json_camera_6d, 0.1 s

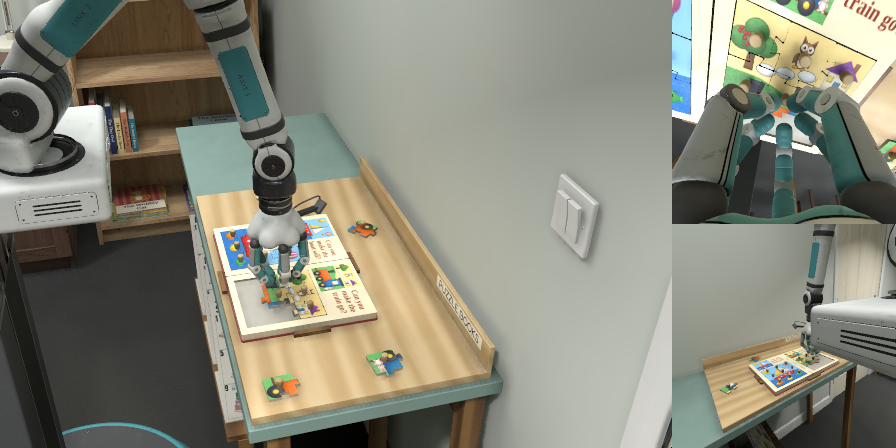R -109 97 1413, -1 85 53, -29 50 -81, 21, tips 0 -19 146, 17 -6 146, 11 15 146, -11 15 146, -17 -5 146. Base. Camera 911, 1 -85 -53
{"arm": {"position": [-0.109, 0.097, 1.413], "rotation": [0.956, 0.164, -0.243, -0.293, 0.504, -0.813], "gripper": 0.021, "thumb": [0.000, -0.019, 0.146], "index": [0.017, -0.006, 0.146], "middle": [0.011, 0.015, 0.146], "ring": [-0.011, 0.015, 0.146], "little": [-0.017, -0.005, 0.146]}, "base": [0.000, 0.000, 0.000]}

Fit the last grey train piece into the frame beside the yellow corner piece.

{"arm": {"position": [-0.112, 0.081, 1.432], "rotation": [0.956, 0.166, -0.242, -0.293, 0.503, -0.813], "gripper": 0.021, "thumb": [0.000, -0.020, 0.147], "index": [0.018, -0.006, 0.147], "middle": [0.012, 0.016, 0.147], "ring": [-0.012, 0.016, 0.147], "little": [-0.018, -0.005, 0.147]}, "base": [0.000, 0.000, 0.000]}
